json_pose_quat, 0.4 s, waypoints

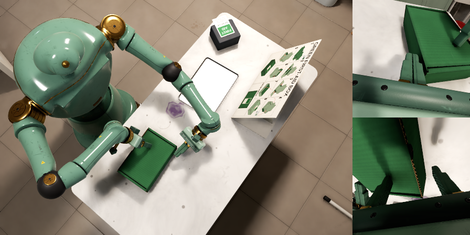R 481 -24 812, 28 28 -92, -95 -6 -31, 79. L 642 29 810, -19 -88 -43, -98 21 1, 0. Base. Camera 794 -154 2093, -19 23 -95, 79 62 -1
{"right": {"position": [0.481, -0.024, 0.812], "rotation": [0.203, -0.726, 0.657, -0.012], "gripper": 0.079}, "left": {"position": [0.642, 0.029, 0.810], "rotation": [0.417, 0.533, -0.656, 0.334], "gripper": 0.000}, "base": [0.000, 0.000, 0.000]}

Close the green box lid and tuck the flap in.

{"right": {"position": [0.489, -0.023, 0.807], "rotation": [0.196, -0.727, 0.659, -0.007], "gripper": 0.078}, "left": {"position": [0.624, 0.140, 0.851], "rotation": [0.368, 0.479, -0.695, 0.390], "gripper": 0.040}}
